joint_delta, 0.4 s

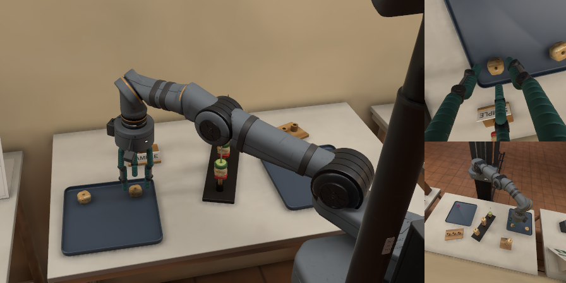R joints -28 -18 74 22 -30 96 -10, 572 466 58, 6 4 -100, -47 88 1, 53. Torso joints 769. Base. Camera -481 524 939, 79 -20 -58, -23 -97 2

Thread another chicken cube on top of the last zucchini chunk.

R504494505500503493505500 B500500500
